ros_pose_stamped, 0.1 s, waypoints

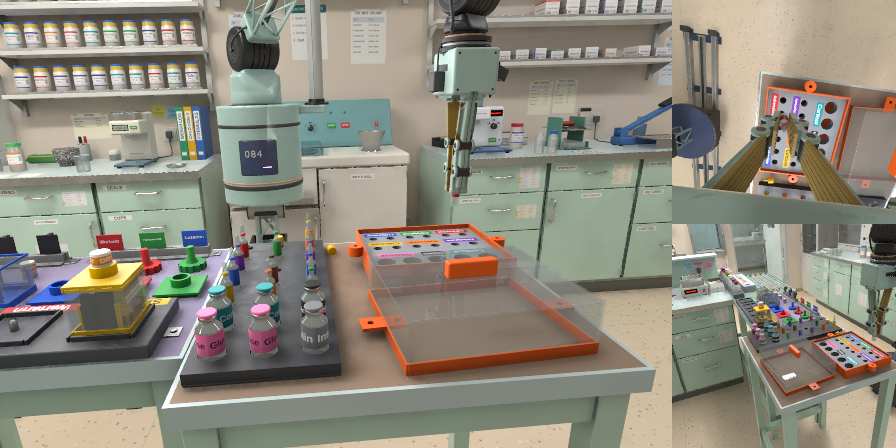R 774 445 143, 0 -1 -100, 100 -1 0, 15. Base. Camera 1572 137 306, -96 8 -29, 9 100 -3
pose: {position: {x: 0.7737, y: 0.4449, z: 0.1430}, orientation: {x: 0.711, y: 0.703, z: -0.007, w: 0.004}}
gripper: {position: 0.0147}
base: {forward: 0.0000, left: 0.0000, turn_left: 0.000}

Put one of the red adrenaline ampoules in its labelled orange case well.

pose: {position: {x: 0.7679, y: 0.4664, z: 0.1010}, orientation: {x: 0.713, y: 0.702, z: -0.001, w: -0.001}}
gripper: {position: 0.0118}
base: {forward: -0.0001, left: 0.0000, turn_left: 0.000}
